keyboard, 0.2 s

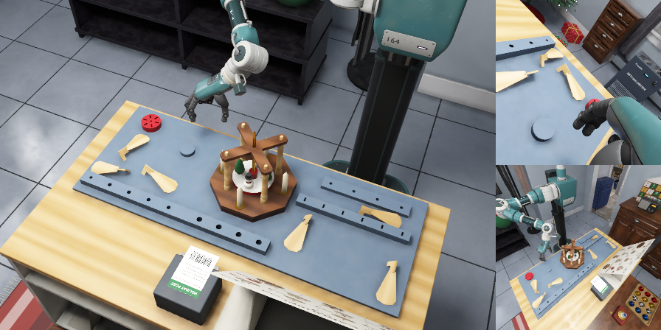R -98 1032 1012, -4 100 -9, -100 -3 6, 70, tips 15 4 125, 24 89 126, 7 89 126, -10 40 66, -22 39 59. Base. Camera 1948, 1 78 63, 100 -1 0

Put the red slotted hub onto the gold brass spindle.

> a43 f14 w17 i2 q2
